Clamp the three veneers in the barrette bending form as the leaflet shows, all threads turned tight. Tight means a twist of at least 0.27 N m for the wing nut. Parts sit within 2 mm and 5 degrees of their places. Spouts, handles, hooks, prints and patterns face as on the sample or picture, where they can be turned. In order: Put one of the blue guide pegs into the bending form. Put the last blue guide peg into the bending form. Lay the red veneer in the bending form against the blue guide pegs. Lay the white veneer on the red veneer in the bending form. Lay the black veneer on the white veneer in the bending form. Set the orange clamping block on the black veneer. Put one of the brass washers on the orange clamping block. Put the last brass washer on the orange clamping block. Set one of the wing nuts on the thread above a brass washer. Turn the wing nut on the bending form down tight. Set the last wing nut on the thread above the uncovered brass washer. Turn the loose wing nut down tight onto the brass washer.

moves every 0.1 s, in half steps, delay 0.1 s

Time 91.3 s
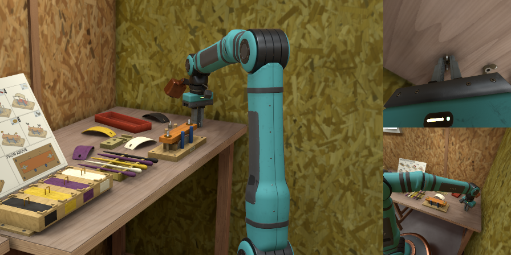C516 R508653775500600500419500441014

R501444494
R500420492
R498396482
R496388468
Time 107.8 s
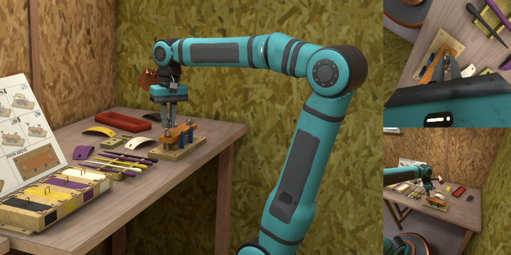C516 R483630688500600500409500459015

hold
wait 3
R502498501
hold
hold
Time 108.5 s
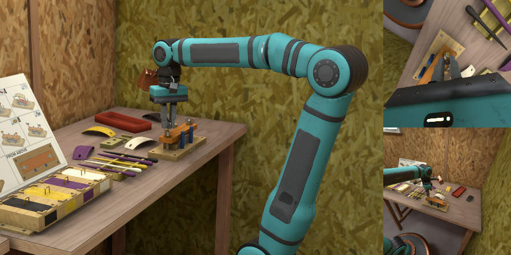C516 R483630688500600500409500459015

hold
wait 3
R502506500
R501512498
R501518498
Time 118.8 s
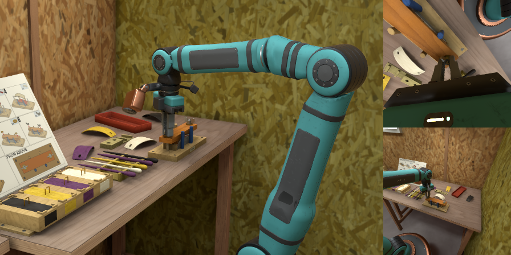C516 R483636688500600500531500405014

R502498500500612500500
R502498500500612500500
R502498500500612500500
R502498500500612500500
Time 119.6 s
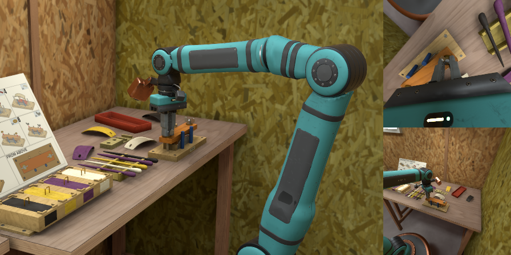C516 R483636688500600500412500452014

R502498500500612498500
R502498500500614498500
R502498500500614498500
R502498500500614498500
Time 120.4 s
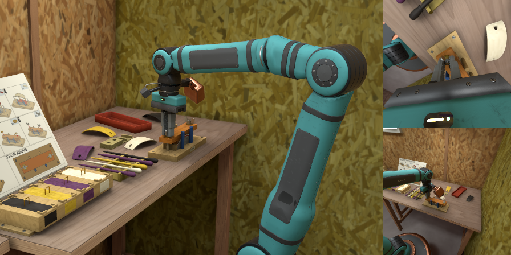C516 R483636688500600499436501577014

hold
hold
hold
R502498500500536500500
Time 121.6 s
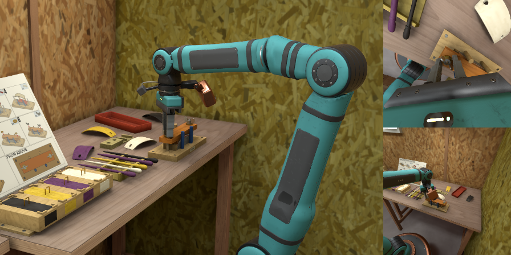C516 R483636688500600499465500594038

R502498500
hold
hold
hold
hold
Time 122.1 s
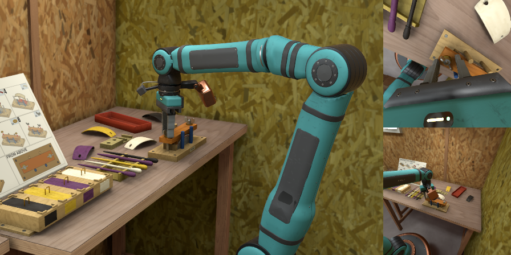C516 R483636688500600499466501594038

hold
R502488500
R502476500500498500500
R506458507500490500500
R510452514500480500500
R515462527500462500500
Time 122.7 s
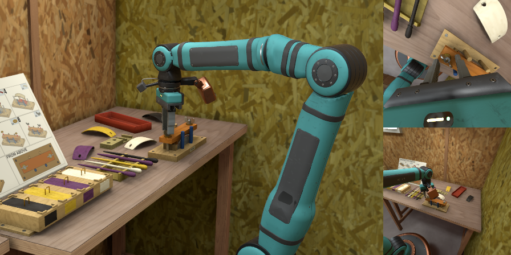C516 R483631688500600499462501593038

R519480535500446500500
R521494544500438500500
R523498546500436500500
R523500546500434500500
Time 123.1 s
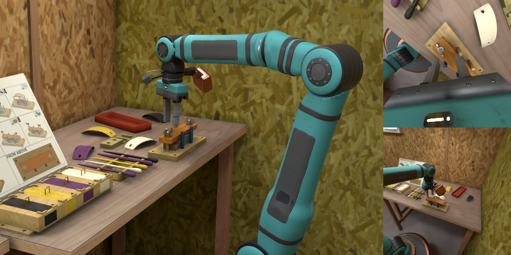C516 R487628697500600499429501571038

R523498546502434500500
R523498546502434501500
R525498545502436501500
R523498546500436502500
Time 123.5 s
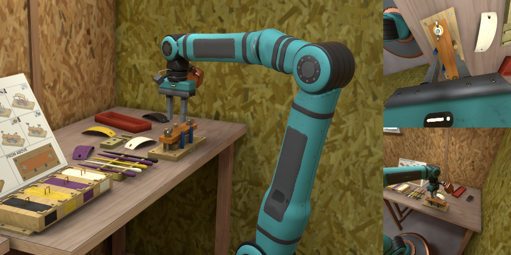C516 R490628704500600499408501539038

R523498546500434500500
R523498546500434500500
R525498545502434500500
R523498546502436501500
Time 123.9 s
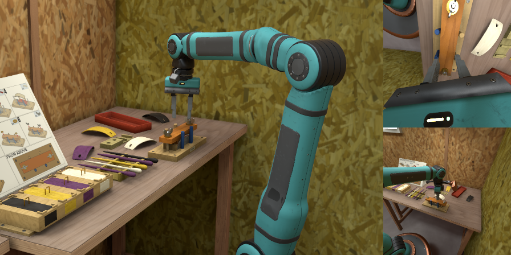C516 R495628714500600499400500492038

R523498544502436501500
R522498542500438500500
R521500538500442500500
R515508529500456500500
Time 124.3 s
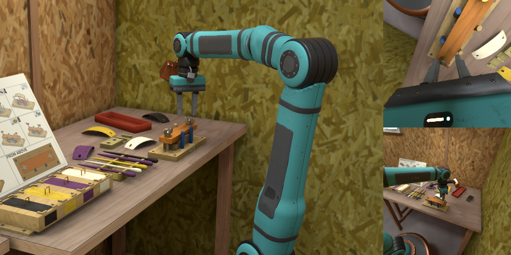C516 R499628723500600500412500453038

R510518518500470500500
R506526507500484500500
R502528501
R501528498
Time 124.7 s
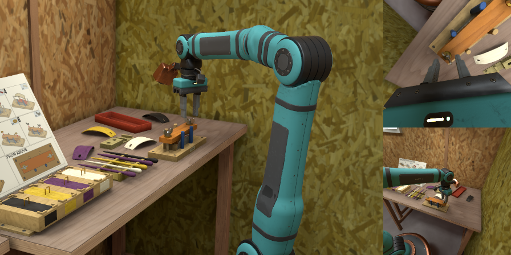C516 R500632725500600499419500441038

R501524498
R501514498
hold
hold
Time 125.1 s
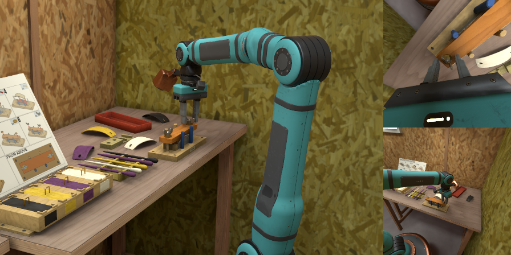C516 R500636725500600499419500441038

hold
hold
R501498498500500500462
hold
hold
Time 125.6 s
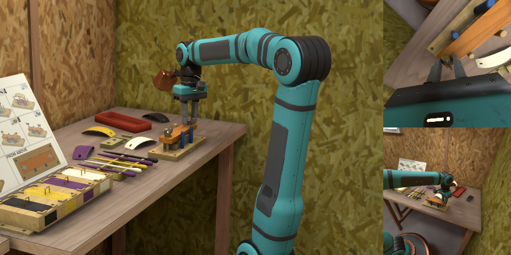C516 R500636725500600499419500441014

hold
R502498500500506500500
R502498500500532500500
R502498500500562500500
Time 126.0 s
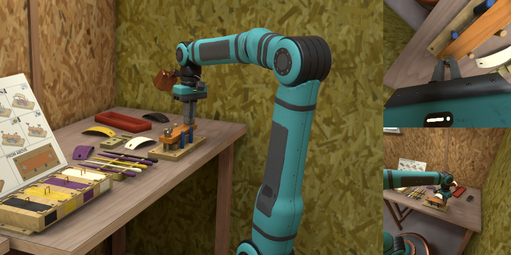C516 R500636725500600499413500450014

R501498498502582500500
R502498500502584501500
R502498500502558501500
R502498500500530502500
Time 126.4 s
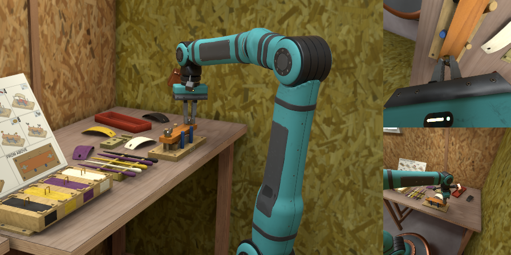C516 R500636725500600500400500490014

hold
hold
R502498500500502500524
R502498500500500500500
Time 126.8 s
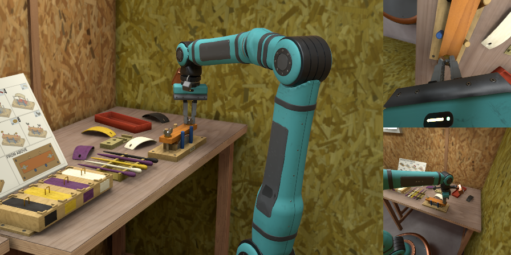C516 R500636725500600499400500492035

hold
hold
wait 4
R501498496
hold
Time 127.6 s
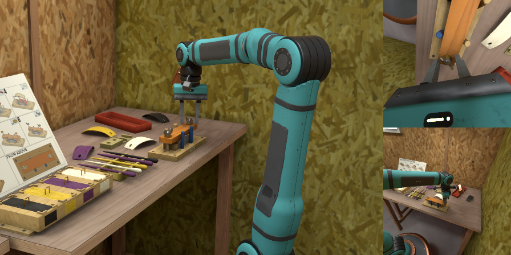C516 R500636725500600499400500492038

hold
hold
R501488498
R501476498
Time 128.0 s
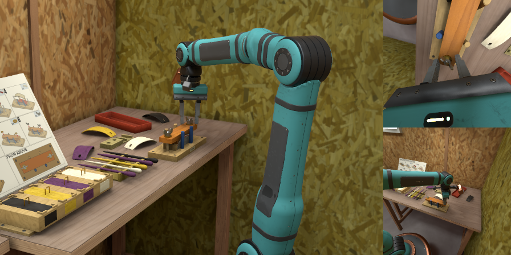C516 R500635725500600499400500492038

R507454496
R515438492500500500540
R531420484500500500540
R544412479500500500538
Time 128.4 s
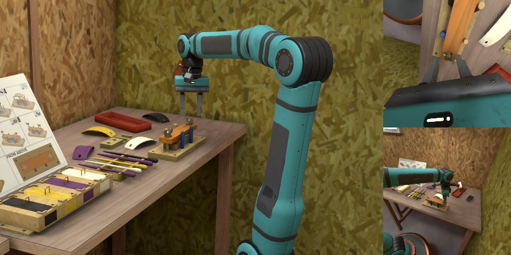C516 R503623723500600499400500492075

R548414476
R542426480
R531448484
R520466491
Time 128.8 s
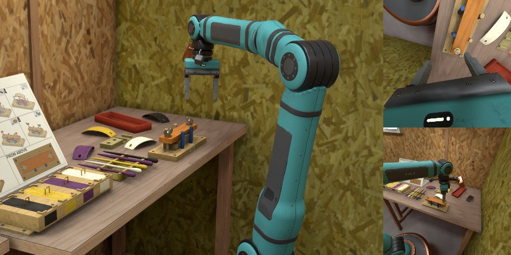C516 R510612720500600500400500492080

R511484495
R505494497
hold
hold
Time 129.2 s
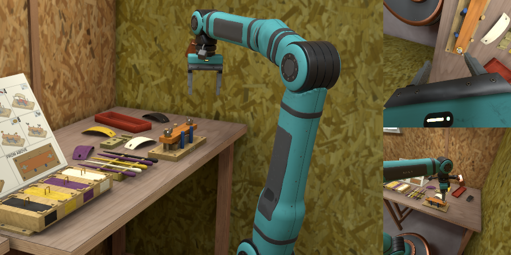C516 R511610720500600499400500492080

hold
hold
hold
hold
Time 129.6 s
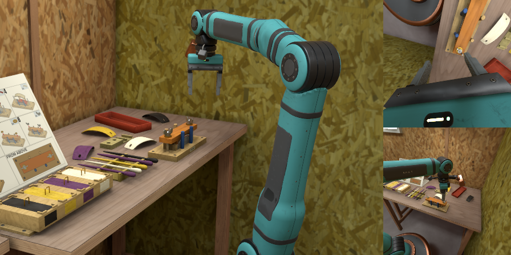C516 R511610720500600499400500492080

hold
hold
hold
hold
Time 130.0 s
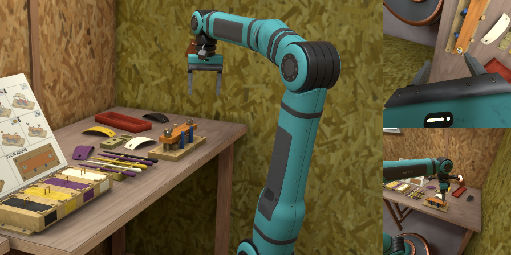C516 R511610720500600499400500492080

done
